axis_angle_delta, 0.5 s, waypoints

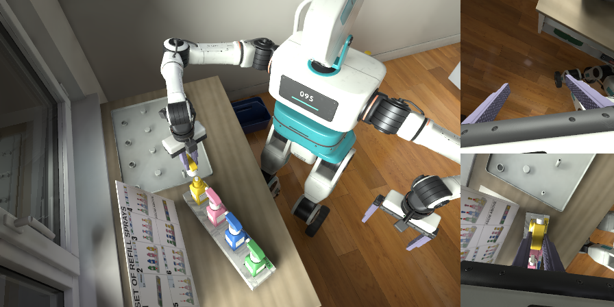R 492 -213 266, 0 0 -100, -97 24 0, 23. L 300 410 254, 0 0 -100, 0 -100 0, 128. Base. Camera 839 264 1168, -43 -36 -83, -63 78 -2

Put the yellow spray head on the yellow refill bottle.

right position: 0.5 2.2 -0.9; rotation: 0.71 -0.01 0.71 0.7; gripper: 0.0
base: 0.0 0.0 0.0
